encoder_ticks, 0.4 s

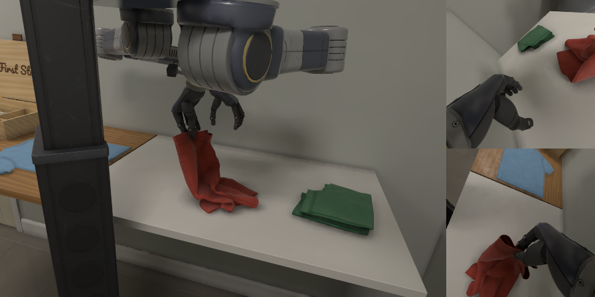R joints -24 90 -95 91 89 -69 2, 189 180 171, 14 -34 -93, -37 85 -36, 0, tips 15 38 125, 21 53 126, 6 54 127, -13 47 122, -27 49 109. L joints 96 81 -101 108 102 -53 -43, 381 323 143, 0 0 -100, -68 73 0, 70, tips 15 -4 124, 21 -89 125, 4 -89 125, -12 -90 122, -28 -92 108. Torso joints 591. Base. Camera -119 -584 462, 45 81 -37, 89 -46 7
1771,3074,962,3088,3065,1265,2076,0,15,38,125,21,53,126,6,54,127,-13,47,122,-27,49,109,3144,2969,894,3278,3211,1450,1554,70,15,-4,124,21,-89,125,4,-89,125,-12,-90,122,-28,-92,108,591,0,0,2048

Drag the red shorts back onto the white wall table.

1690,3032,936,3003,3019,1291,2125,0,20,80,103,19,30,115,5,40,119,-13,47,122,-27,49,109,3144,2968,893,3278,3210,1451,1554,70,15,-4,125,21,-90,125,4,-89,125,-12,-90,121,-27,-92,108,591,0,0,2048
